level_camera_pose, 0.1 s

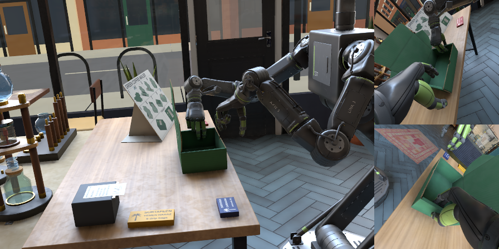R 21 495 1445, 0 100 0, 2 0 -100, 3, tips 15 37 124, 26 54 124, 4 56 124, -10 42 56, -22 42 51. L 125 400 1210, -4 100 5, 68 6 -73, 70, tips 15 -4 124, 24 -89 125, 7 -89 125, -10 -41 66, -21 -40 59. Base. Camera 1329, -2 29 96, 100 7 0
R505624611500600500502500400003t500500500i500500500m500500500r500500500l500500500 L531600553496600505568506427070t500500500i500500500m500500500r500500500l500500500 B500500500

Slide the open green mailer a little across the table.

R505624611500600500501500400000t504531485i495486493m500486492 Lr500500499
